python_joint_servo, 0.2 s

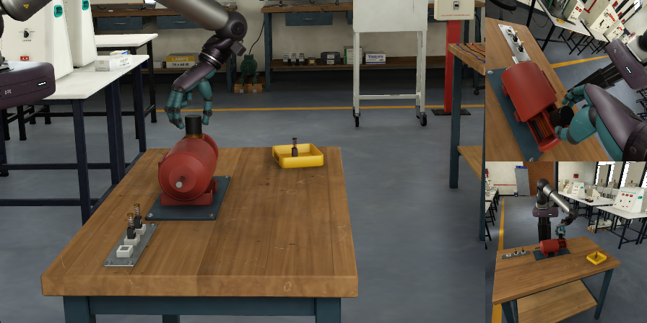R joints -8 64 39 70 141 -96 2, 499 187 162, 0 1 -100, -67 -75 -1, 47, tips 15 15 124, 24 77 125, 6 77 125, -10 41 62, -22 39 55. Torso joints 833. Base. Camera 1358 -1441 531, -40 88 -25, 91 40 -3
arm.servo_j([-0.141, 1.122, 0.673, 1.220, 2.461, -1.670, 0.041])
arm.gripper.move(0.047)
arm.move_thumb(0.015, 0.015, 0.124)
arm.move_index(0.024, 0.077, 0.125)
arm.move_middle(0.006, 0.077, 0.125)
arm.move_ring(-0.010, 0.041, 0.062)
arm.move_little(-0.022, 0.039, 0.055)
torso.move(0.833)
base.move(0.000, 0.000, 0.000)

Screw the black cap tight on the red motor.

arm.servo_j([-0.168, 1.033, 0.698, 1.448, 2.136, -1.540, -0.335])
arm.gripper.move(0.046)
arm.move_thumb(0.015, 0.017, 0.124)
arm.move_index(0.024, 0.078, 0.125)
arm.move_middle(0.006, 0.078, 0.125)
arm.move_ring(-0.010, 0.040, 0.065)
arm.move_little(-0.021, 0.039, 0.056)
